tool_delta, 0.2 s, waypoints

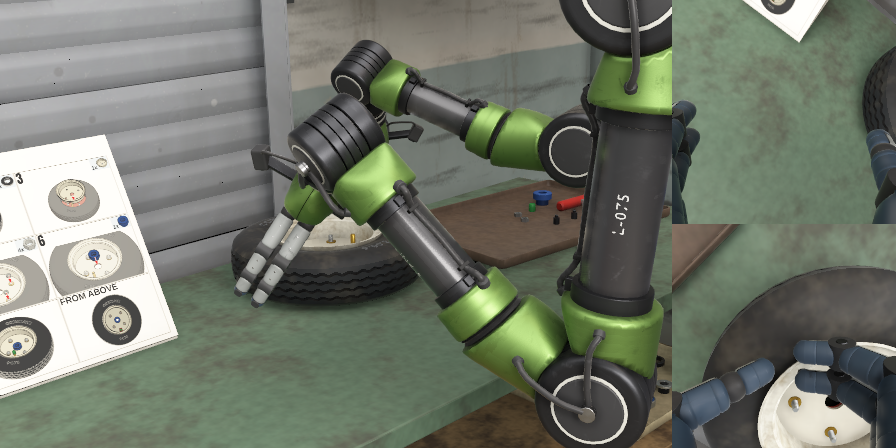R 52 409 1447, 10 99 -5, 1 -5 -100, 13, tips 0 -15 129, 12 15 131, -12 14 131. L -84 353 1049, -46 81 37, 37 -20 91, 126, tips 0 75 146, 12 -74 146, -12 -74 146. Base. Camera 505, -1 29 96, 100 4 0

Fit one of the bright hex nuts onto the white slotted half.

R543430517503495484499t500499500i500499500m500500500 L500500500t500499500i500500500m500500500 B500500500
